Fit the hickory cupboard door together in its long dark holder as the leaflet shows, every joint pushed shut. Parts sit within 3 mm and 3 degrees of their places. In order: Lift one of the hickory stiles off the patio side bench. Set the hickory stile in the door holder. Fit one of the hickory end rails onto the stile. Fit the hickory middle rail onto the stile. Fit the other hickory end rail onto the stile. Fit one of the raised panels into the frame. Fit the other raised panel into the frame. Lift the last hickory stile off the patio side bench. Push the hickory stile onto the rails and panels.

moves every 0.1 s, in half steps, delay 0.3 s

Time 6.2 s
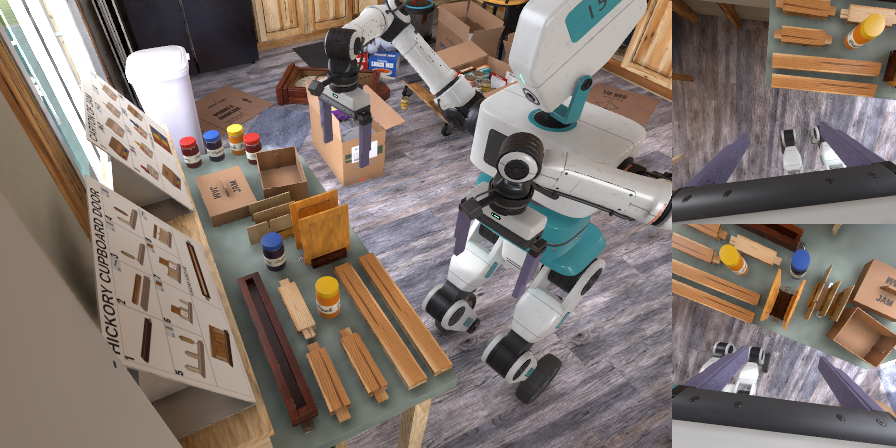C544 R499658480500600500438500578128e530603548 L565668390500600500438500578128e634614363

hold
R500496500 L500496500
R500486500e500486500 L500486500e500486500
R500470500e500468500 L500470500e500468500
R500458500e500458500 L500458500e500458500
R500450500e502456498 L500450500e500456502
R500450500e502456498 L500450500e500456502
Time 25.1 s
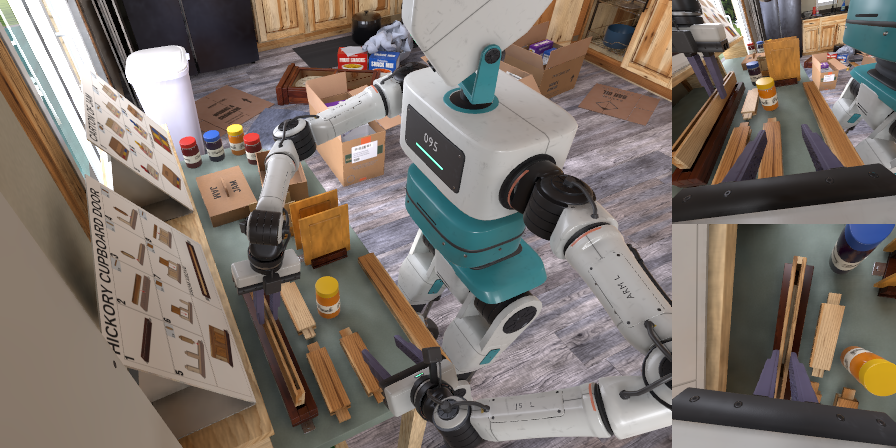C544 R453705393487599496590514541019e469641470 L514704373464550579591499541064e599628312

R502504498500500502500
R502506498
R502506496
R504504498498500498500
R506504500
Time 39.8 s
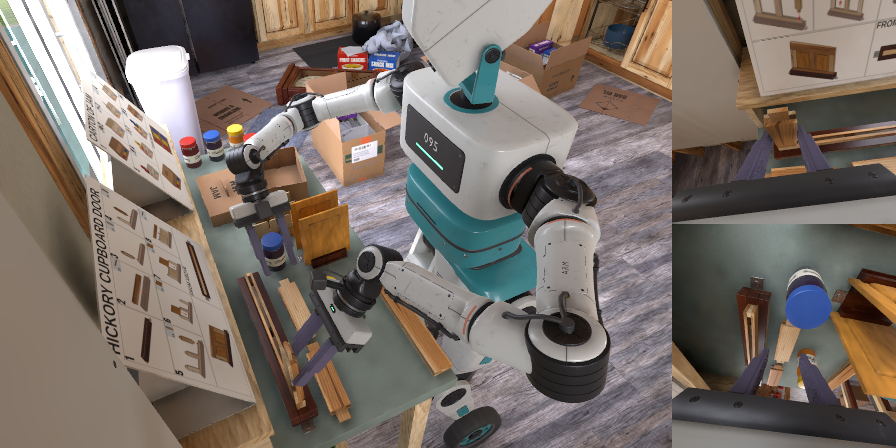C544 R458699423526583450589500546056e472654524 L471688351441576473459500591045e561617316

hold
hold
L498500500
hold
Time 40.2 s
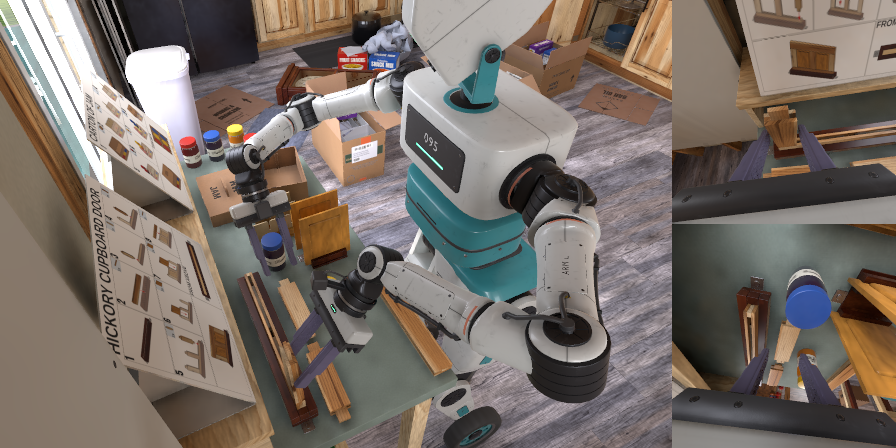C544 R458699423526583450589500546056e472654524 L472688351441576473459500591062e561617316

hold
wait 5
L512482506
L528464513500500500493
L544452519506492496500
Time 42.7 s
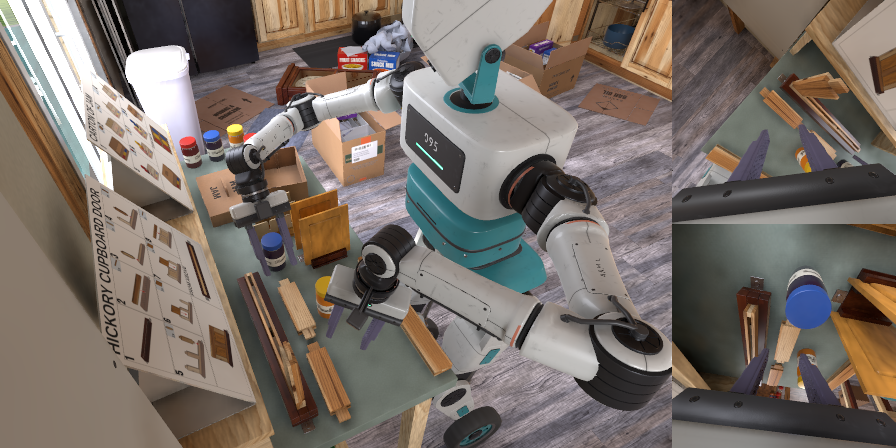C544 R458699423526583450589500546056e472654524 L497681363478597514404476516055e576617312

L472570487534466487500
L466574485530468489500
L466568485526472491500e484526502
L472554487520478492500
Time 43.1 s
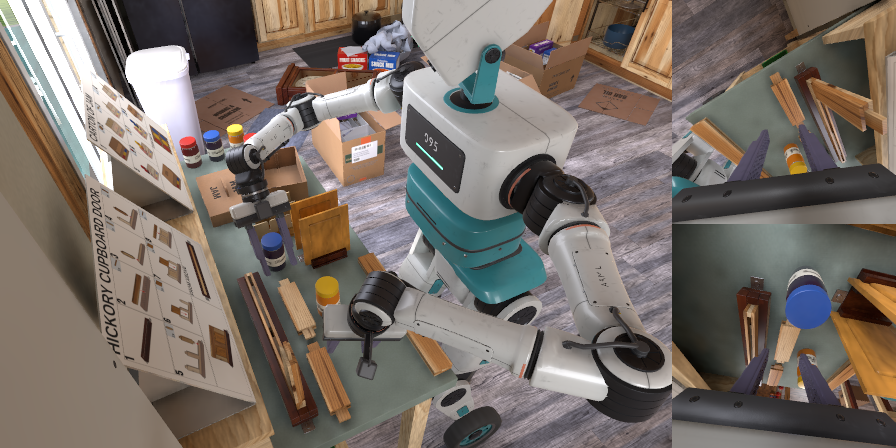C544 R459699423525583450589500546056e472654524 L495692362482592534402486485055e576624312

L480538490514484494500
L490524494508490498500
L494512496504494500500
hold
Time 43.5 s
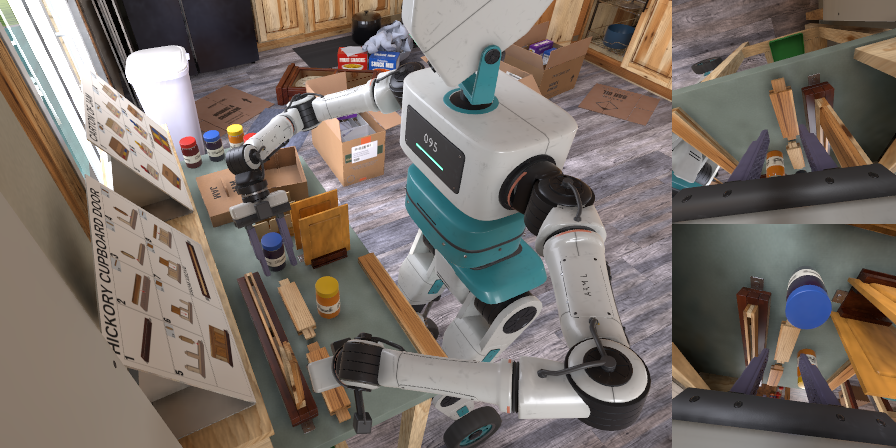C544 R458699423525583450589500546056e472654524 L489705360481586547406498465055e572629312

L498500500
hold
hold
hold
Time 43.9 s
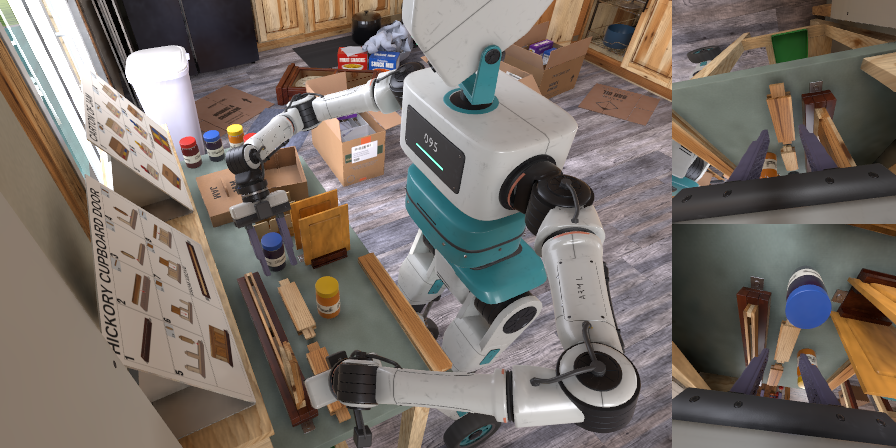C544 R458699423525583450589500546056e472654524 L487708359480585549408500462055e572630312

L500518504
L498536508
L496548510
L496546510
L498538508
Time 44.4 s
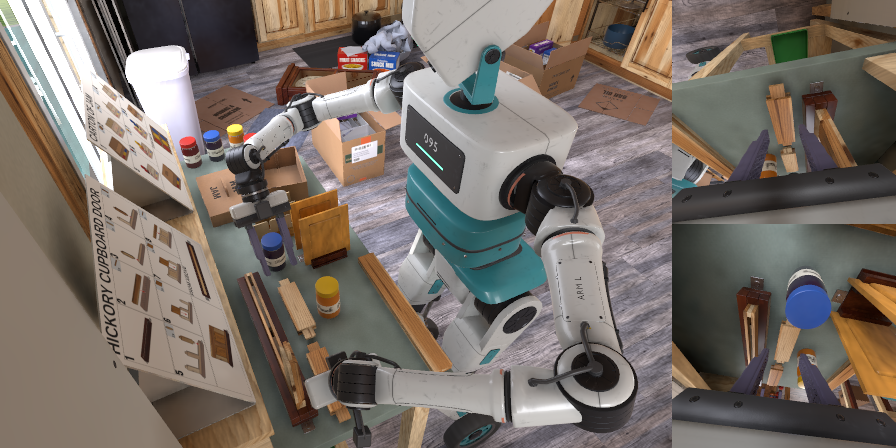C544 R458699423525583450589500546056e472654524 L487712360480585549408500462055e571632313

L500524504500500500478
L500512502
hold
L500502500
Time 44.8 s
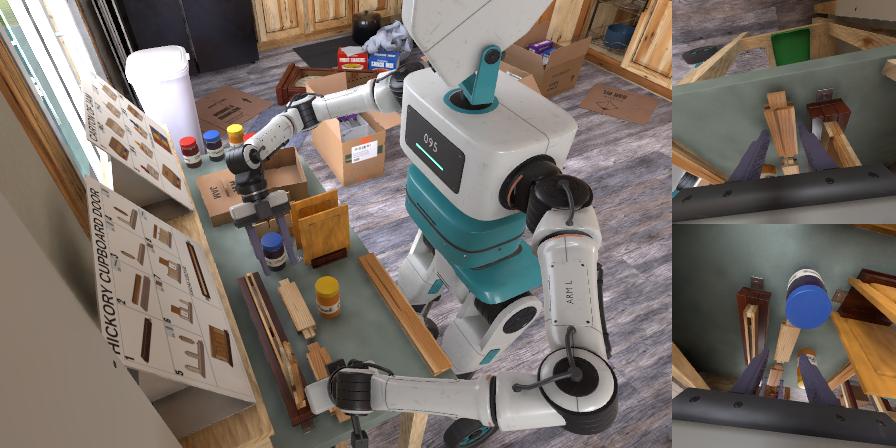C544 R458699423526583450589500546056e472654524 L486720361480585549408500462055e569635314

hold
hold
hold
hold
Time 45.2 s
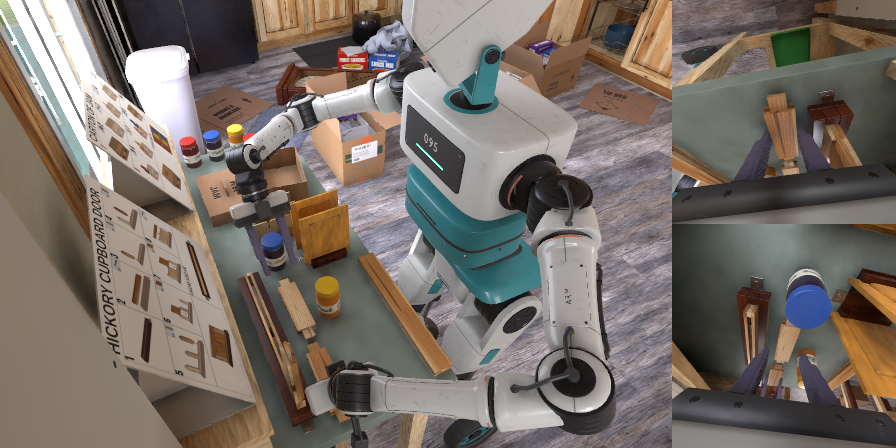C544 R458699423526583450589500546056e472654524 L486720362480585549408500462044e568635314

L500478500
L500454500
L502426502498504502500
L508410506492508504500e520456492
L516398510484514508500e520448492
L524396514478518510500
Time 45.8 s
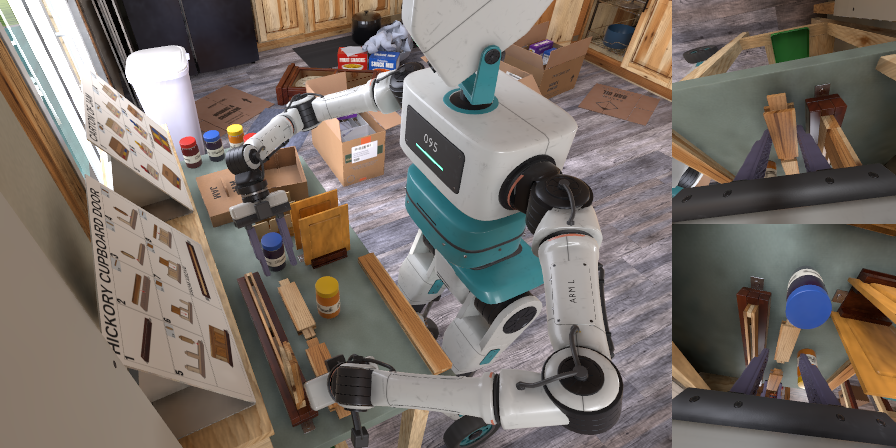C544 R458699423526583450589500546056e472654524 L487711362480585548407499463044e571632313

L526396515474520509500
L526394515472522509500
L526394517472522509500
L524398518472522511500e500450506
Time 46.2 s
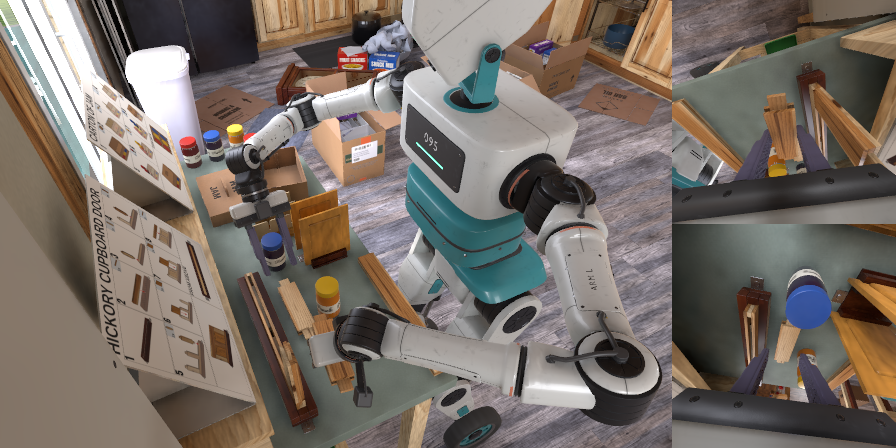C544 R458699423526583450589500546056e472654524 L491689364479591536404488475044e575621312

L514408522468526513500
L501420528464528513500
L487440534464528513500
L477460538464528513500
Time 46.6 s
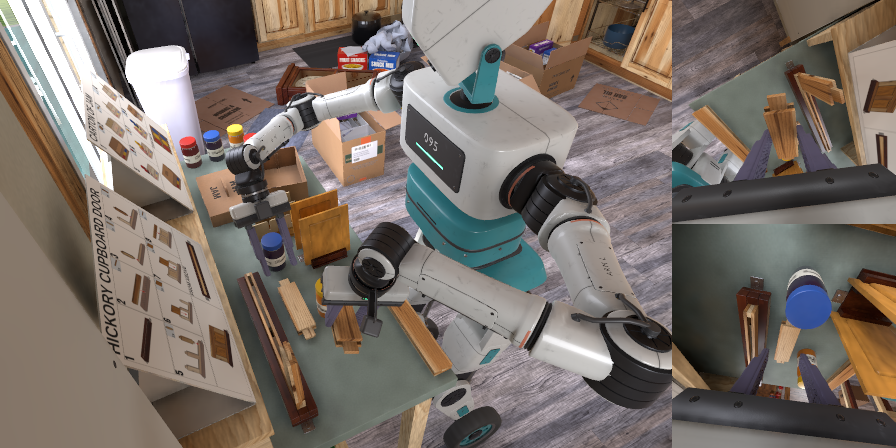C544 R459699423526583450589500546056e472654524 L496667368475595519403475496044e575611313

L471474539464530515500
L463482539464530517500
L459490541464528517500e435456549
L457496541462528515500
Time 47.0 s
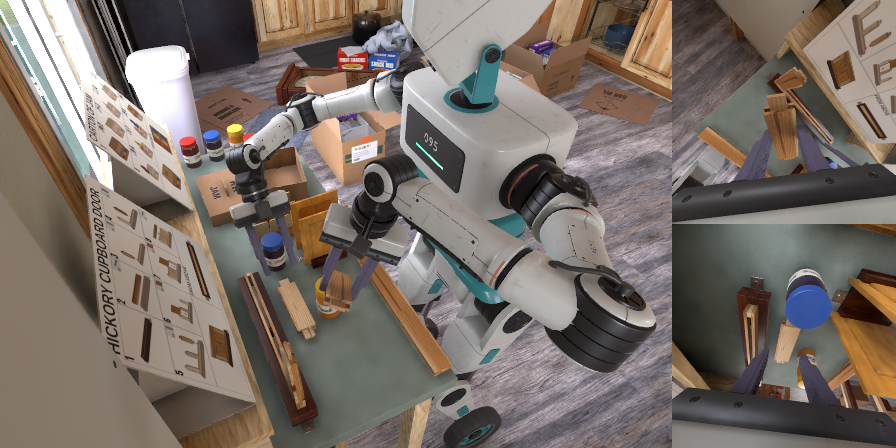C544 R458699423526583450589500546056e472654524 L492657376467594498409468525044e562600319

L453500539462528515500
L451506535464528515500
L449514529464530515500
L448522523464530517500
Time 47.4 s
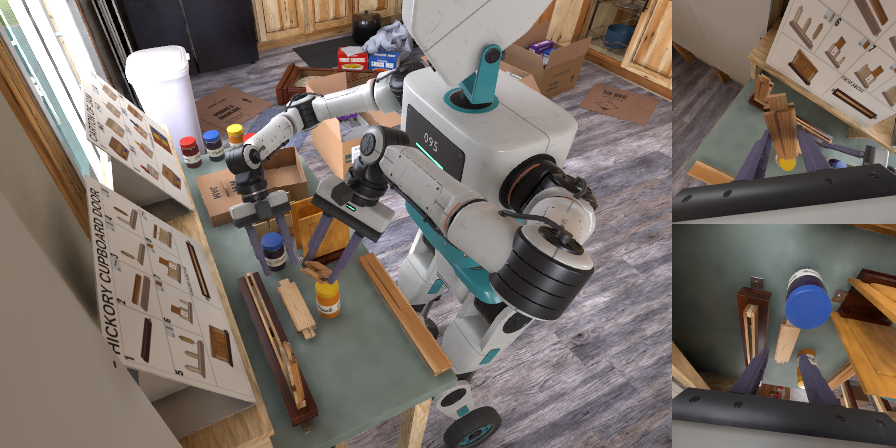C544 R458699423525583450589500546056e472654524 L482656384454586480421470553044e547592331

L444532513464528517500
L442544505464528515500
L438554497464528515500
L440558491466526515500
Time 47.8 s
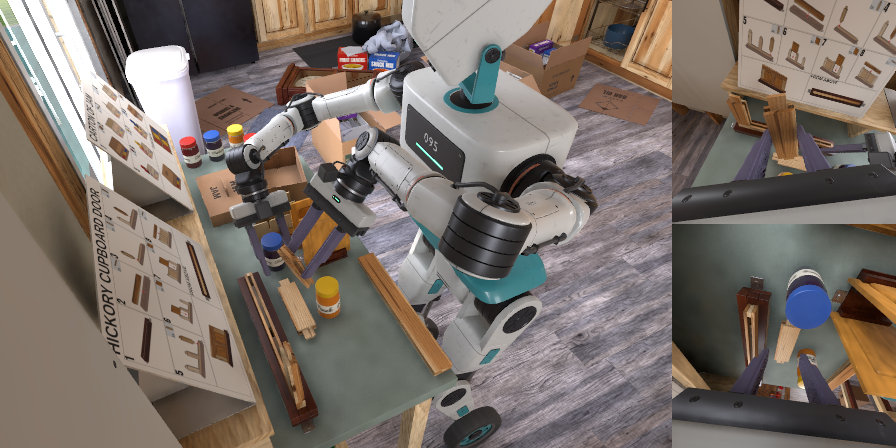C544 R458699423525583450589500546056e472654524 L470660389438572469438480576044e535591342

L450556489472522511500
L464550491480516508500
L480544494488510504500e482522516
L492540496
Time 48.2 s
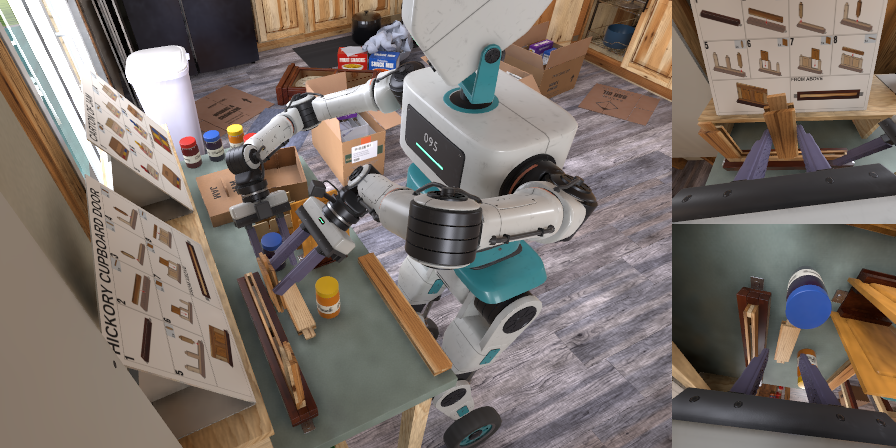C544 R458699423525583450589500546056e472654524 L458672388425557465455495589044e526597348

L498530498
L500518498500500500500
hold
hold
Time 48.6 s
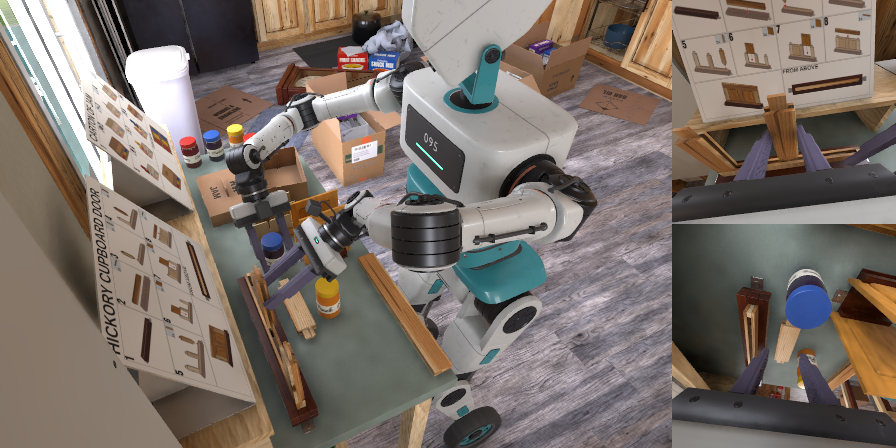C544 R458699423526583450589500546056e472654524 L455680387423553466459500591044e523602351

hold
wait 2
L500502500498498502500
L498506498
L498508498
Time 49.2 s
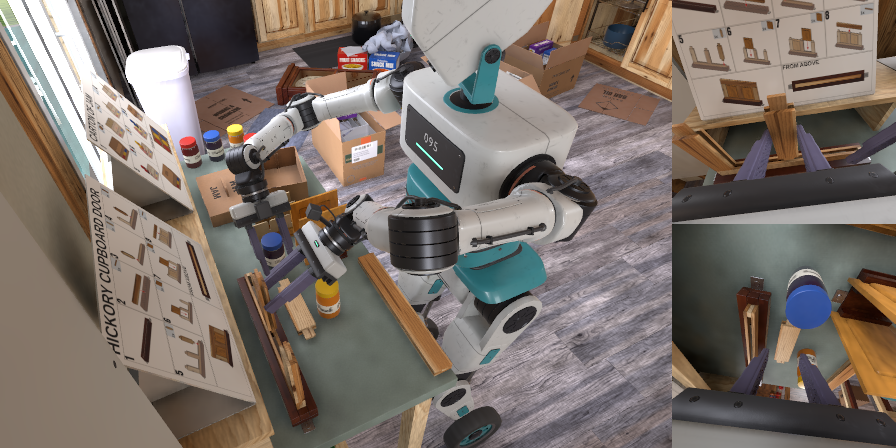C544 R458699423526583450589500546056e472654524 L455681387423553466459500591044e523602351

L500508500
L502510500
L502512500
L500510500
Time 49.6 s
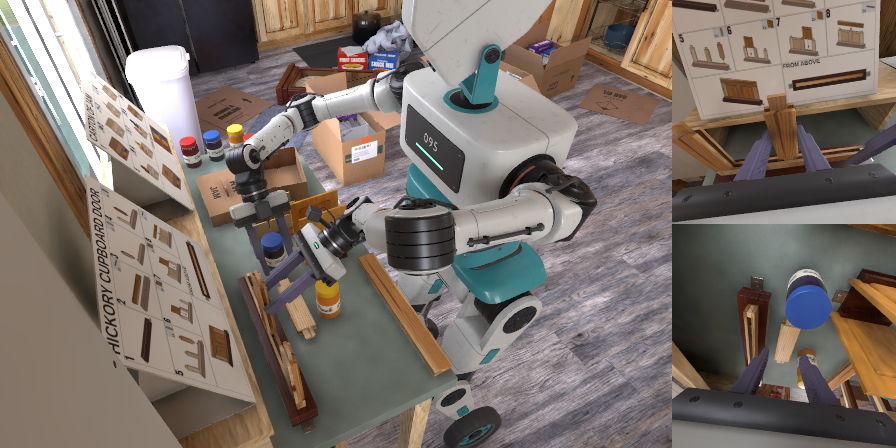C544 R458699423526583450589500546056e472654524 L454683387423553465459500591044e522604352

L500510500
L500508500
L500508500
L500510500
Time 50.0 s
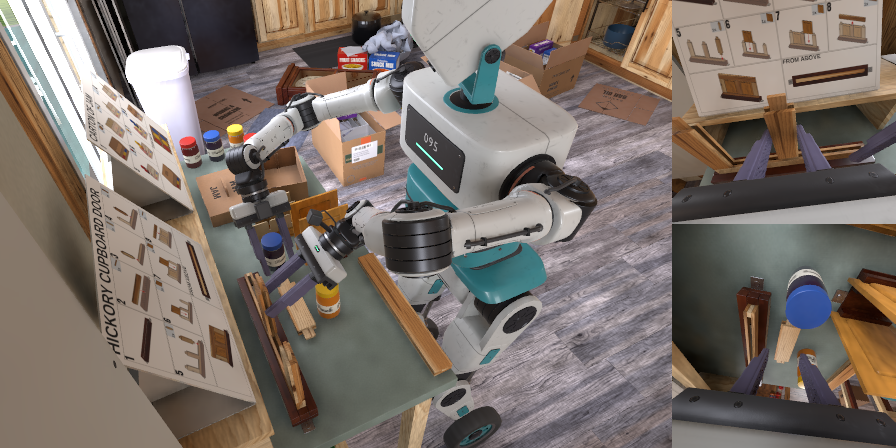C544 R458699423526583450589500546056e472654524 L455685387423553465459500591044e521605352

L500512500
L500510500
L500510500
hold
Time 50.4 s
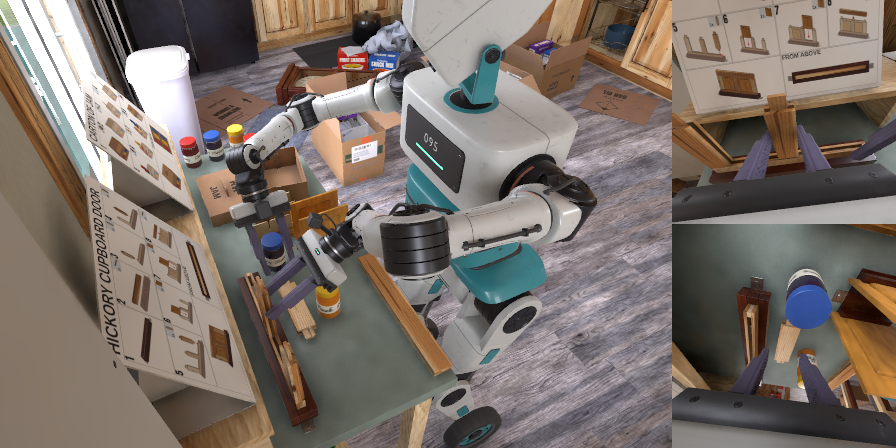C544 R458699423526583450589500546056e472654524 L455688387423553465459500591044e521607352

L500506500
hold
hold
L500508500500500500517
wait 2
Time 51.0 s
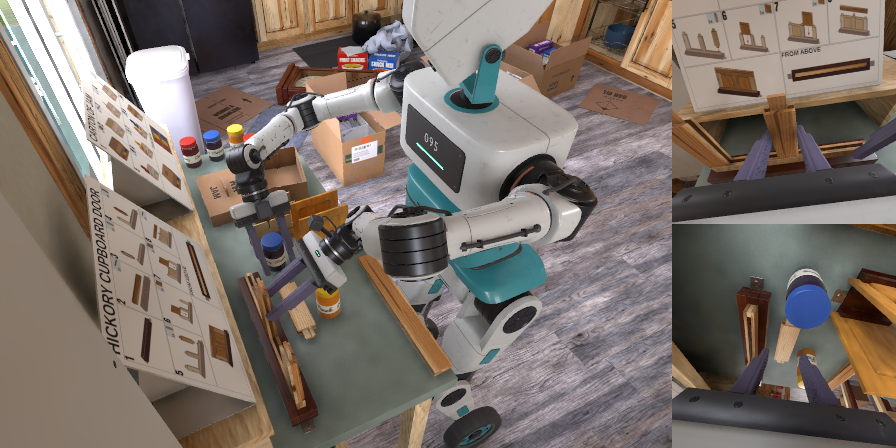C544 R459699423525583450589500546056e472654524 L455688387422552465459500591044e520608352

hold
hold
L502500500
hold
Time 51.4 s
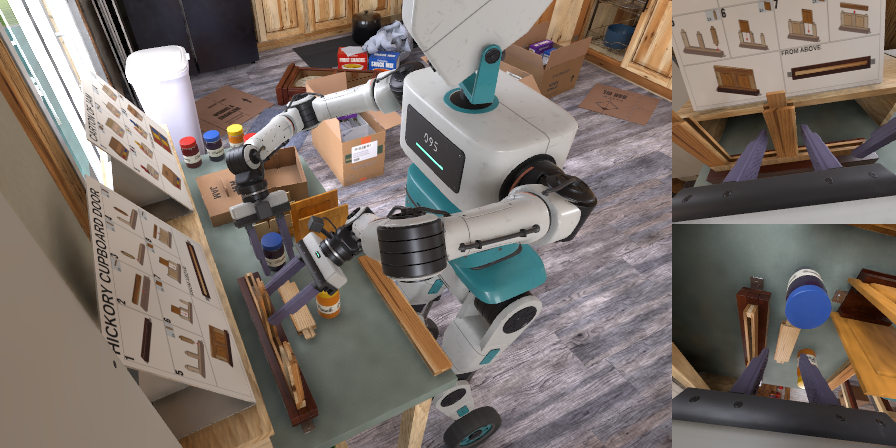C544 R458699423526583450589500546056e472654524 L454689387422552465459500591061e520608353

hold
hold
R502516502502500500500 L516490506
R506530504504498502500 L534476515500500498486
R508534504 L550462523506504496500
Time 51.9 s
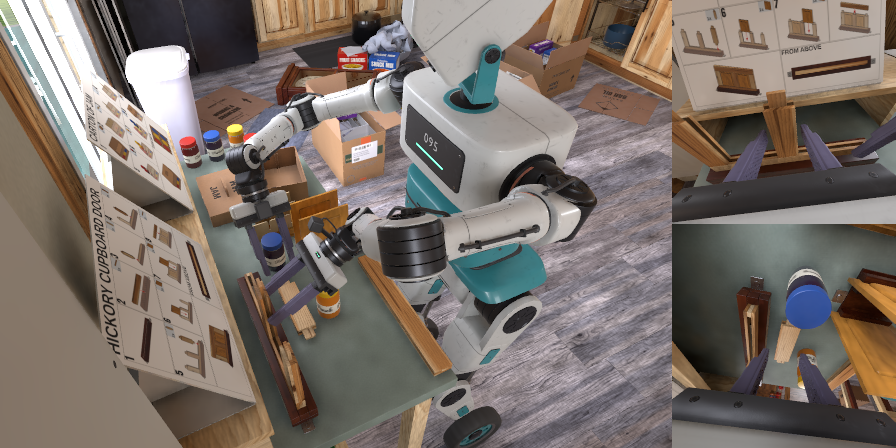C544 R458699423526583450589500546056e472654524 L455689387422552465459500591061e520608353

R506532502502498502500 L560454525512506492500
R504524502 L552456521522512484500
R502514500502500500500 L538460517532518477500
R500506500 L532462513537520475500
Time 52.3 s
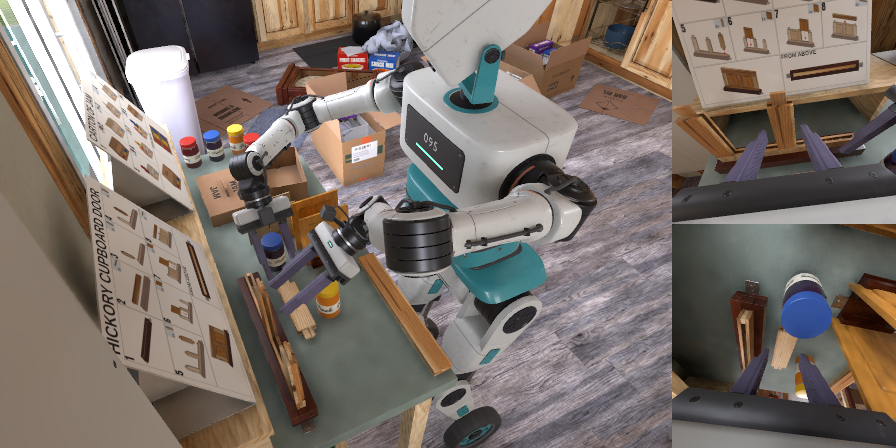C544 R460706423525584452588500547056e473656524 L465682391423556469461497592058e523602350

L530462513539520475500
L528462513539522473500
L528462513539522473500
L528460513539520475500
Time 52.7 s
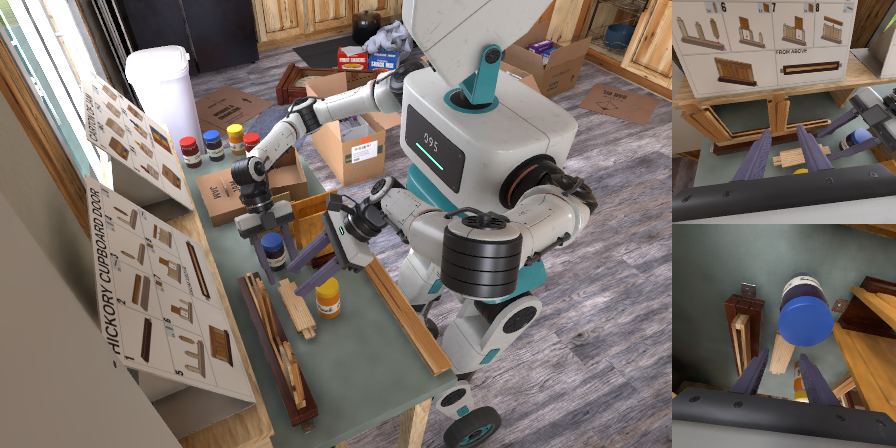C544 R460708423525585453588500547056e473657524 L472674394432574496472479594047e543596332

L528458513538520477500
L528456511539520475500
L530458511537522475500
L530458511536522477500
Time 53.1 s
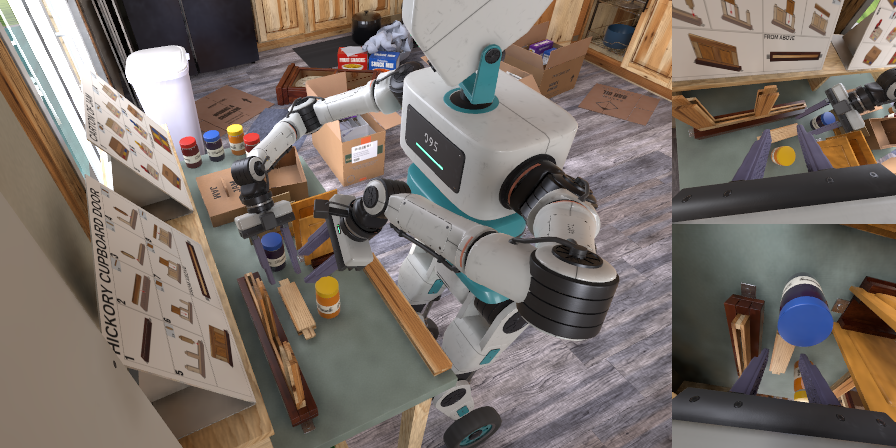C544 R460708423525585453588500547056e473657524 L479665397449582528480458588047e560598321

L530460511534520477500
L524466508528516481500
L520474508522512484500
L514482506514508488500
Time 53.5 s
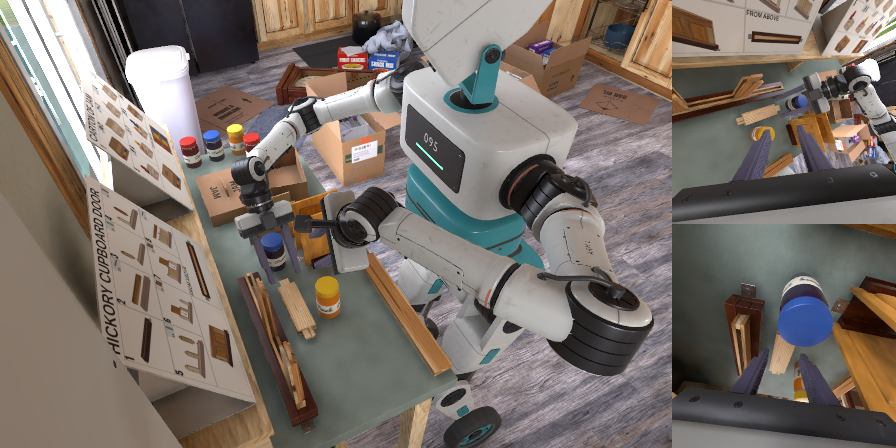C544 R460708423525585453588500547056e473657524 L485656399470577556483438577047e566606316

L508488502508506494500
L504494502506504496500
L502496500
L502498500502500498500
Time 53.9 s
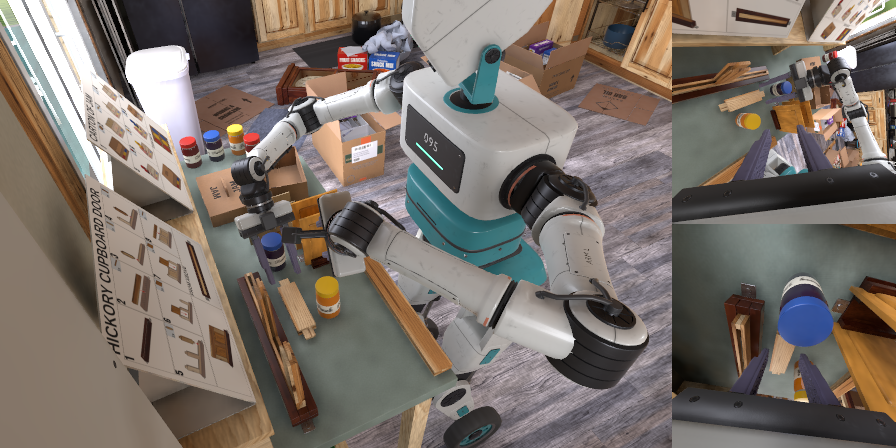C544 R460708423525585453588500547056e473657524 L488651400480572566483431570047e565609316

hold
hold
hold
hold
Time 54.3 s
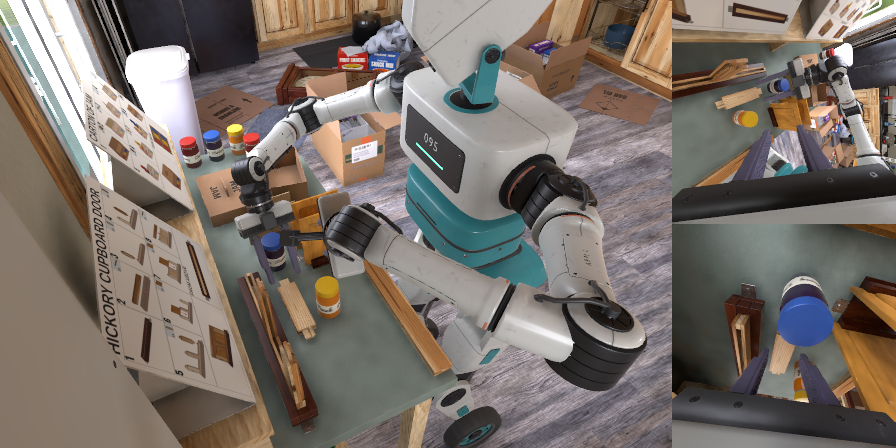C544 R460708423525585453588500547056e473657524 L489651400482571568482429569047e565609316

R502516498
R504534494500498500500
R506546490
R506548490
R504538494
R502524496500500502477
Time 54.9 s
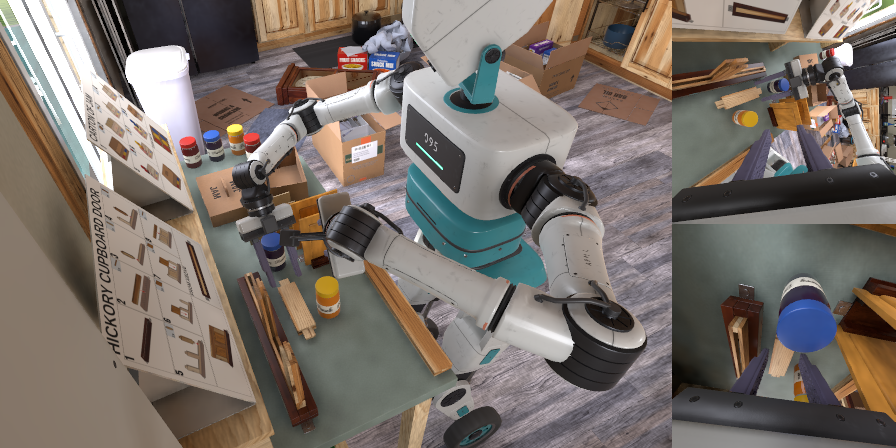C544 R460712422526585453588500548056e473659522 L489651400482571568482430569047e565609316

R500514498
R500506498
hold
hold
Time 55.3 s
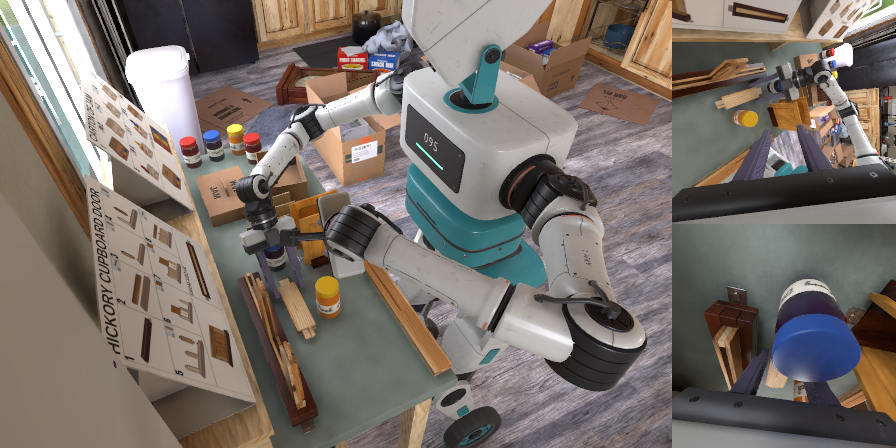C544 R461720421525585453588500548056e474662521 L489651400482571568482430569047e565609316

hold
hold
hold
R500478502
R500454502
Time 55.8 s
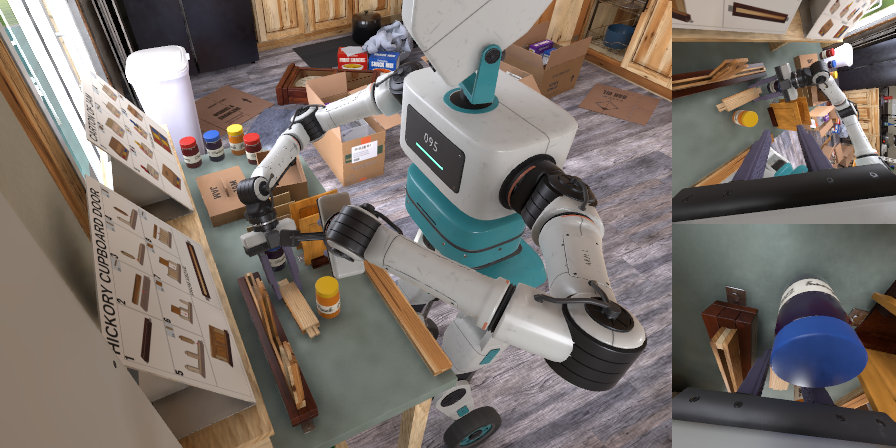C544 R461720421525585453588500548045e474662521 L489651400482571568482430569047e565609316

R496426500502498502500
R496410500504494506500
R490398502506490514500
R486394504506484522500
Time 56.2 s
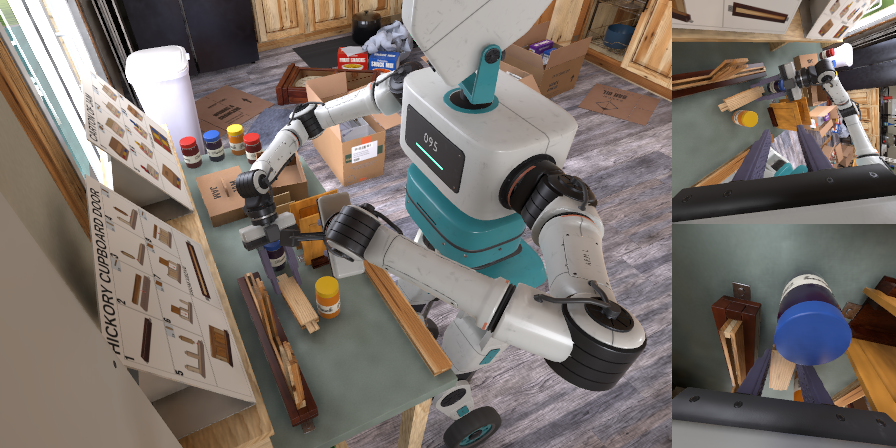C544 R461711421525585454588501548045e473658522 L489651400482571568482430569047e565609316

R484390504508482524500
R482390504510482524500
R482392502509480526500
R480396502509478528500
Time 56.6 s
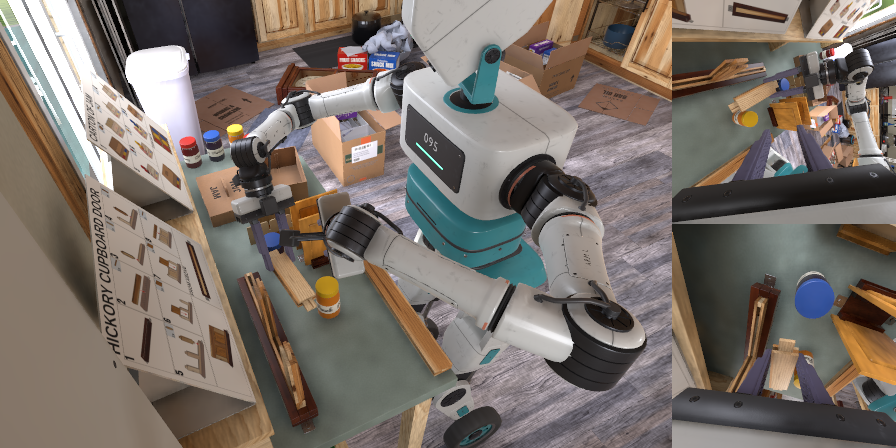C544 R458688422516590460581511557045e467647519 L489651400482571568482430569047e565609316

R480406504511476532500
R478422506513474536500
R478444504513472538500
R478462502513472538500
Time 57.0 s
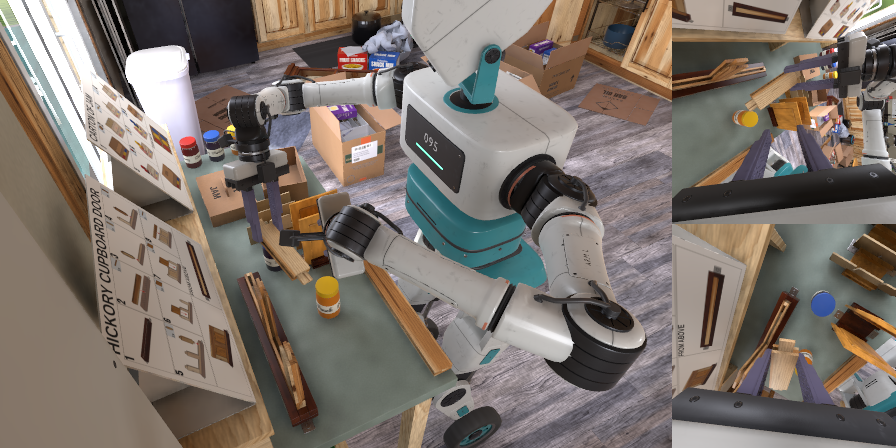C544 R453664423498595470564524573045e463632511 L489651400482571568482430569047e565609316

R480476504511472538500
R482486504511472538500
R482496502513472538500
R482504500513472538500
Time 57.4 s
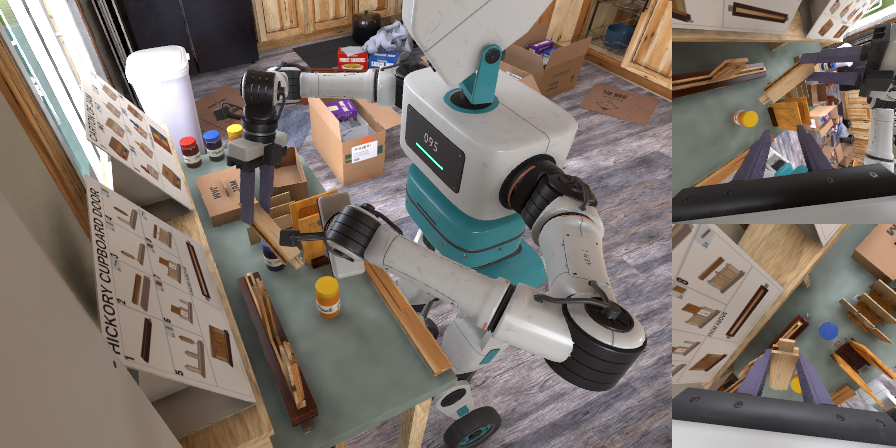C544 R449656423479595476542531585045e462624508 L489651400482571568482430569047e565609316

R482510500513472538500
R482514502513474536500
R484516500513474536500
R484518500511472538500
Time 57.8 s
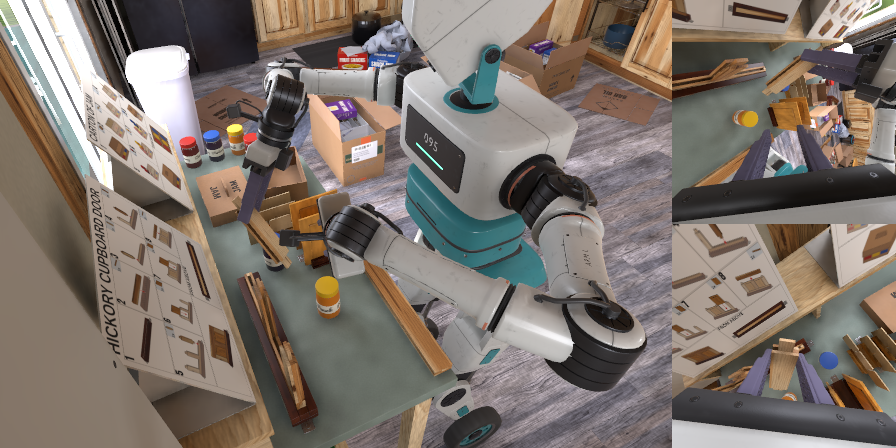C544 R445657424456587478513530594045e463622508 L489651400482571568482430569047e565609316

R486518500513472538500
R486518500513472536500
R486516498513472536500
R488518498511474536500
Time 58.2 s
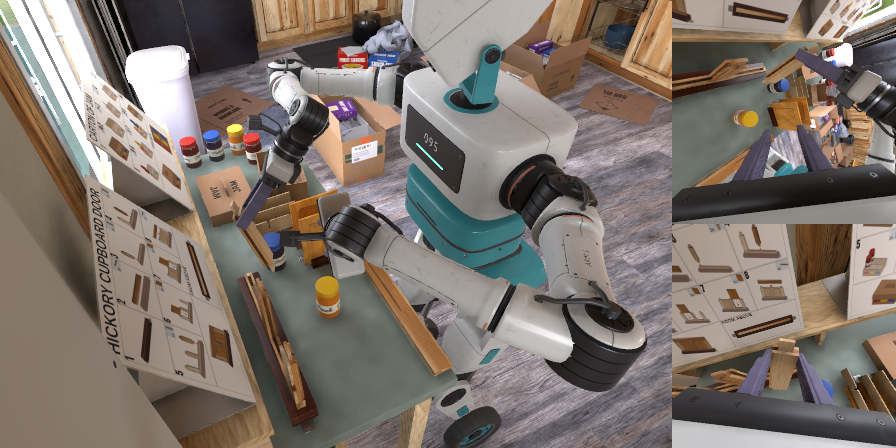C544 R441661423435572474482519597045e463624511 L489651400482571568482430569047e565609316

R490518498509478530500
R492520498508482524500
R496526500506490514500
R498534500504496506500
